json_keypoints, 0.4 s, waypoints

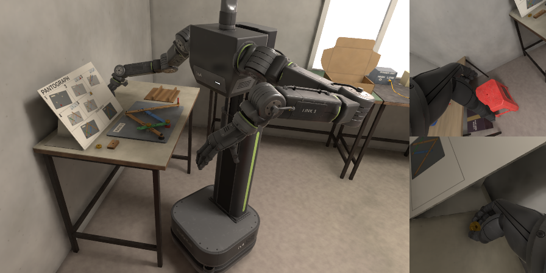R 298 -671 13, 0 0 -100, 99 -13 0, 18, tips 13 23 105, 20 54 105, 5 55 105, -8 34 51, -18 34 46. L 398 371 278, 0 0 -100, -87 50 0, 81, tips 13 10 103, 18 -89 104, 3 -90 105, -11 -90 102, -24 -88 86. Base. Camera 804 773 699, -56 -64 -52, -77 63 6
{"right": {"points": [297.6, -671.5, 132.9, 278.5, -668.7, 12.9, 316.6, -673.8, 12.9], "thumb": [12.9, 23.3, 104.7], "index": [20.3, 54.0, 105.1], "middle": [5.1, 54.7, 105.5], "ring": [-8.0, 34.5, 51.1], "little": [-17.6, 33.7, 46.1]}, "left": {"points": [397.9, 371.0, 398.4, 354.3, 396.0, 278.4, 441.6, 345.9, 278.4], "thumb": [12.6, 10.3, 103.3], "index": [17.7, -89.1, 104.2], "middle": [3.4, -89.6, 105.2], "ring": [-10.5, -90.1, 102.1], "little": [-23.7, -87.9, 85.7]}, "base": [0.0, 0.0, 0.000]}

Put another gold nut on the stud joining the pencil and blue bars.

{"right": {"points": [297.4, -671.0, 151.2, 285.1, -669.6, 31.3, 308.8, -672.6, 31.2], "thumb": [13.6, 30.5, 102.9], "index": [19.9, 51.5, 104.5], "middle": [4.8, 51.1, 103.7], "ring": [-8.8, 34.4, 50.4], "little": [-17.2, 33.9, 46.6]}, "left": {"points": [398.2, 370.4, 398.4, 354.5, 395.7, 278.5, 441.8, 345.7, 278.4]}, "base": [-0.1, -0.9, 0.000]}
